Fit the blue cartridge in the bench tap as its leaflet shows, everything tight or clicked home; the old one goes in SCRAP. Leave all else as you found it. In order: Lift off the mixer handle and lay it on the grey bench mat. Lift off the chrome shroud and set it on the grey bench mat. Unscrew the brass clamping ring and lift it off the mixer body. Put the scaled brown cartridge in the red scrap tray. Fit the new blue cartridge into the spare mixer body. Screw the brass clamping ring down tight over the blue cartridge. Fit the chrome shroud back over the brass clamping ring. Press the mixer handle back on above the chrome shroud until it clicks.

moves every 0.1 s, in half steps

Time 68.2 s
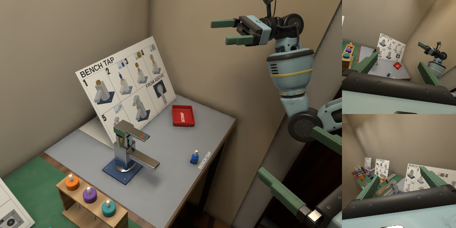C538 R539560420402508479479497598110e618618393 L552568314450507586581468550110e592581192

hold
B501501499
B504504495
B508509490
B513513485
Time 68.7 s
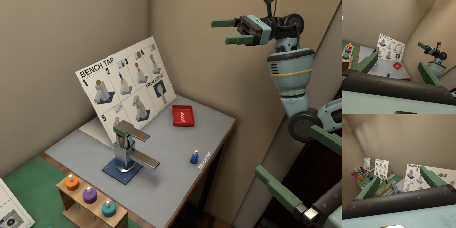C538 R539559421402507481480497598110e618618392 L551568315451507587581468549110e588581192

B517517480
B521520476
B524524472
B527527468
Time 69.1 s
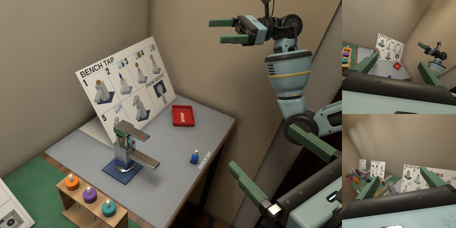C538 R536560422401508488487497599110e613618388 L540568316457507590585468543110e569581191

B530529465
B533531462
B535533460
B536535458
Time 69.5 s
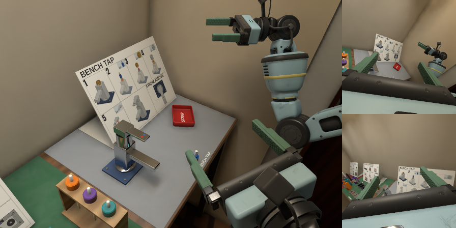C538 R532560425400508499499497600110e605618383 L524568319468507594589468533110e538581192

B537536457
B538536456
B538536457
B537535457
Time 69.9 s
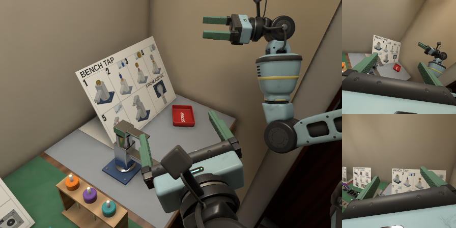C538 R528559429401508512512497599110e594618378 L506568325481506598593468521110e503581197

B536534458
B534533460
B532531463
B530529466
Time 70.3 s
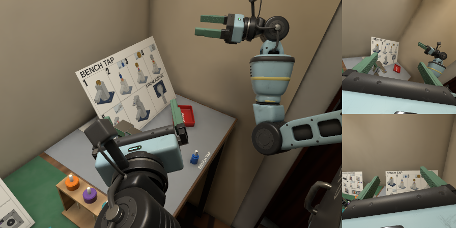C538 R525560434403508524524497597110e585618375 L490568333493506600594468509110e472581206

B527526469
B523523472
B520520476
B516516481
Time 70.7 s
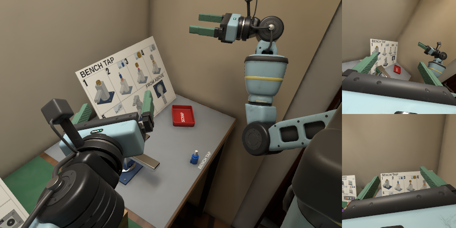C538 R523560437406508533533497594110e578618373 L480568340501507600595468501110e451581215

B512512486
B508508490
B504504495
hold
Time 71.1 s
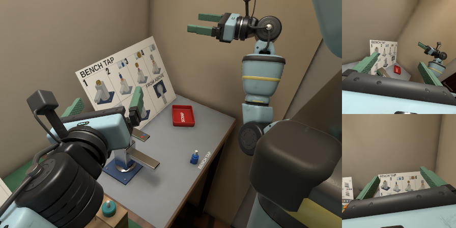C538 R523560439407508536536497593110e575618373 L476568343505507600595468498110e443581219

hold
R485518479494500490500 L494512498489500503500
R465536459489502480500 L483528495477498508500
R453548446485502473500e484508475 L473536493470496510500
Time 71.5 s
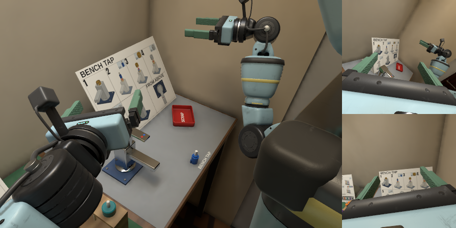C538 R520564434408516536536498593110e575619371 L475571343504515599596471501110e442577218

R451554437484502469500e484506477 L473540493466498511500
R451554435482504468500e508508494 L475540493464498511500
R451556435482504468500e533506517 L475540491464498511500
R453556435484502469500e537498533 L475540491463500513500
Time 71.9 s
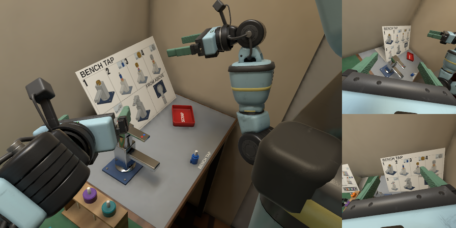C538 R509575420416541535539502592110e576620369 L469579341500540592598481509110e440569220

R451558435482502468470e526488540 L474542491463500513460
R451556435482504468500e513476543 L474540491464500511460
R452554433484504467500e501468542 L474538491466500511460
R454554433484504467500e489462539 L474538489466500511470
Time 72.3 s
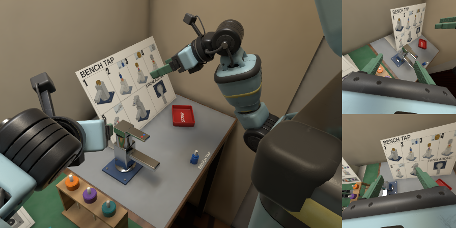C538 R498588406430564531543503590081e579616378 L463588339495562578599493512077e438565224

R454554433484506467500e478458535 L472540488464500511500
R454554433484506469500e467452530 L472538488464500511500
R456554434484506469500e461450522 L474536489464500511500
R456552434484506467500e450448515 L474534489464500511500
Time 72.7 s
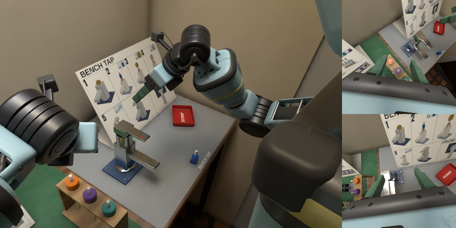C538 R488600392450583525549503587080e573606384 L458597336489580558599504512062e437563232

R458548435486506469500e446446508 L473534486464502511500
R465542445488506474500e452456499 L473536486464502509500
R472528457491504479500e460466493 L475532487464502509500
R485516477e477482494 L480528490469500508500
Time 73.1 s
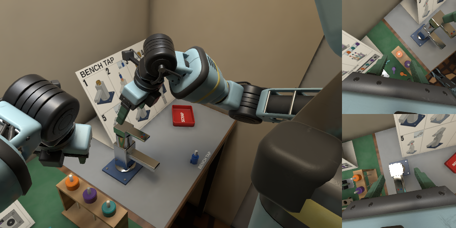C538 R480609380469593520553500585080e562596385 L452604334484592535599515508062e436561241

R496506493 L486520492478500506500
L493510496489500503500
R500500500498500499500
R500498500
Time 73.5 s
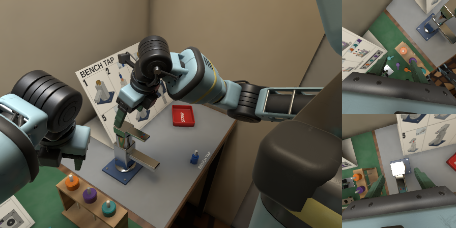C538 R480610379470594519553500585080e561596384 L450607333481595525598518506062e436560245

hold
L500500500
hold
R498504499500500500486
R492522500e505498505
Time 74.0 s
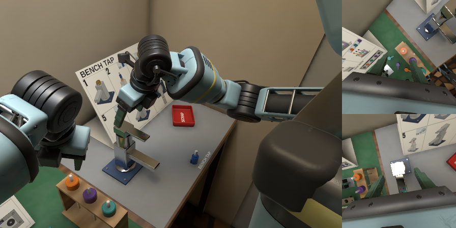C538 R480610379470594519553500585078e561596384 L450607333481595525598518506062e436560245

R485542502500502500500e508496510
R484546506e507492512
R486542506e505490512
R488534505e505488512
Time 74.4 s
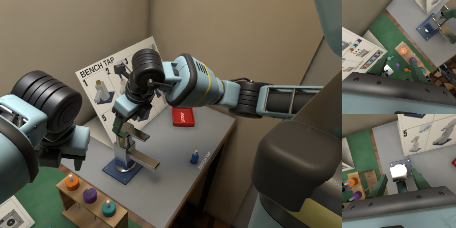C538 R476619380471594519554500584066e562594387 L450607333481595525598518506062e436560245

R491528504e503488511
R495516503e502492507
Re501498502
hold
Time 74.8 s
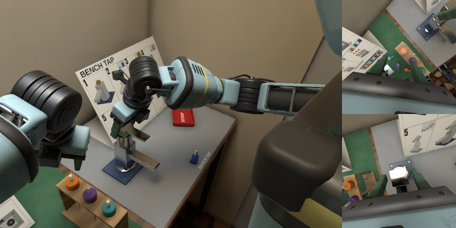C538 R475623381471594519554500584066e563592388 L450607333481595525598518506062e436560245

R500500500500500500460
R500500500500500500460
R500500500500500500460
R501500498500500500460
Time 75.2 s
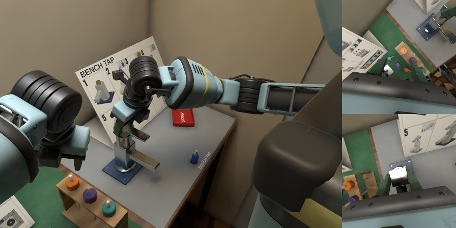C538 R475623381471594519554500584042e563592388 L450607332481595525598518506062e436560245

R501500498500500500490
R501500498500500500490
R500500500500500500490
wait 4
R501484498
R502466501
R503452503
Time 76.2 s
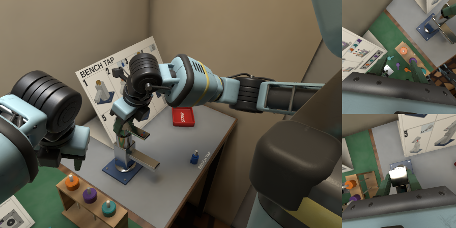C538 R475619381470594519554500584042e562591389 L450607333481595525598518506062e436560245

R508460510
R517474538
R529494562
R539528571
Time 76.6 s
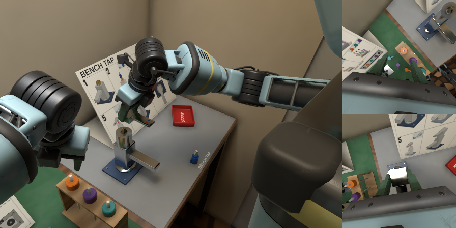C538 R479614388471594519554500584042e566588393 L450607332481595525598518506062e436560245

R542558565
R538580552
R532588542
R526594534
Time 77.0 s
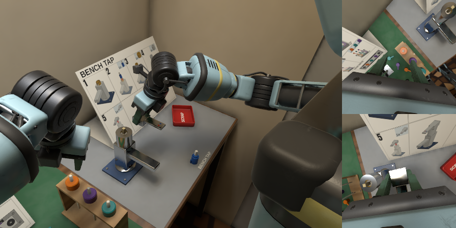C538 R487630400471594519554500584042e578594396 L450607333481595525598518506062e436560245

R521598529
R516600523
R512596518
R508580510
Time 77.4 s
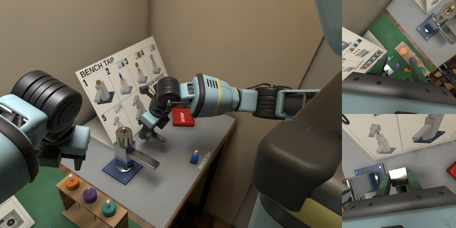C538 R491652406471594519554500584042e584602394 L450607333481595525598518506062e436560245

R503560503
R500542500
R500530500500500500530 L500502500
R500518500
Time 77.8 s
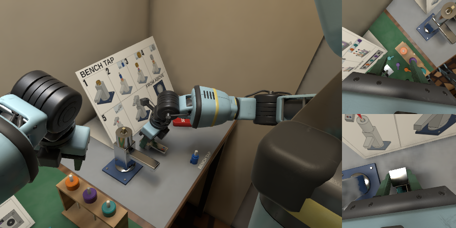C538 R491662406471594519554500584047e584605391 L450607333481595525598518506062e436560245

hold
hold
hold
hold
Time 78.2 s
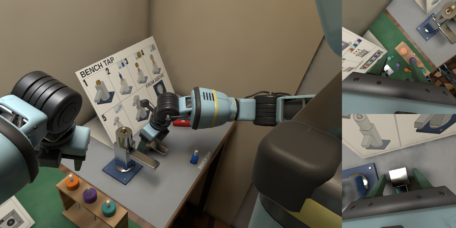C538 R491663406471594519554500584072e584605391 L450607333481595525598518506062e436560245

R495466503
R486432506
R459418512
R436424514500500500500
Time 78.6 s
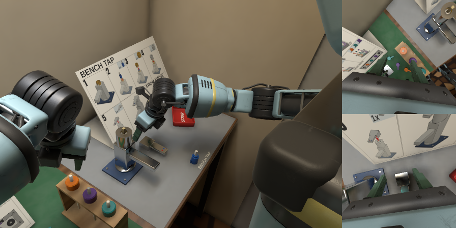C538 R485649408470594519554500584072e580601393 L450607333481595525598518506062e436560245

R431418504
R440412486 L498500499
R453410466
R466410449
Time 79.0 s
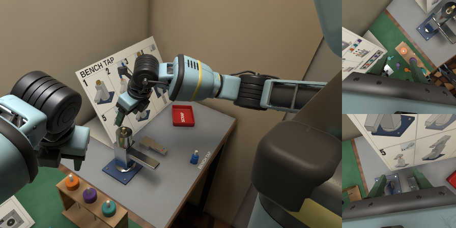C538 R473630404471594519554500584072e567591392 L450607332481595525598518506062e436560245

R482418431
R495432420
R512464412e489510487
R521496415
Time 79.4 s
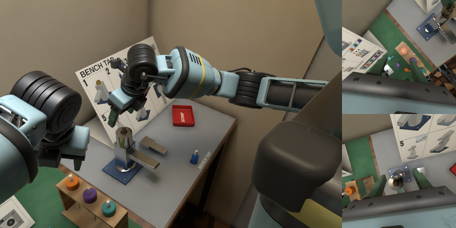C538 R473619386470593519554500584072e562588390 L450607332481595525598518506062e436560245

R518538443
R508564477
R503566497
R499548502
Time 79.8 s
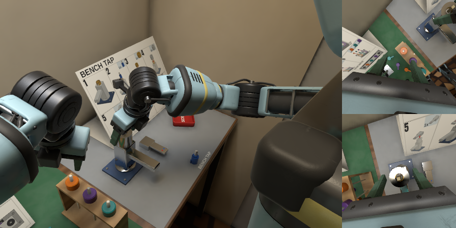C538 R475631381471594519554500584072e564595387 L450607333481595525598518506062e436561245

R500526500
hold
hold
R500500500500500500460
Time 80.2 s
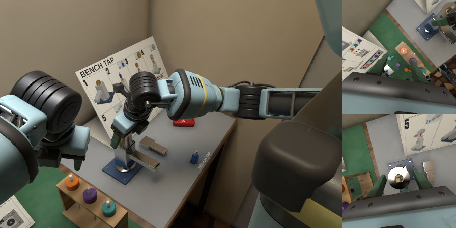C538 R475633381470594519554500584072e565596387 L450607332481595525598518506062e436560245

R500502500500500500460
R500500500500500500460
R500500500500500500460
R499500498500500500490
R499500498500500500490
R501500498500500500490
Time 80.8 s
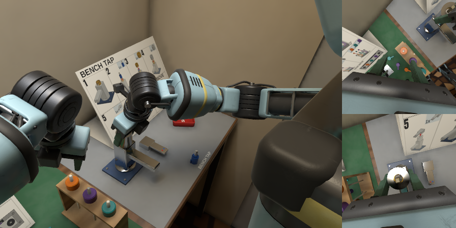C538 R475633381471594520554499584049e565596387 L450607333481595525598518506062e436560245

hold
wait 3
R501488498
R502474499
R502454501
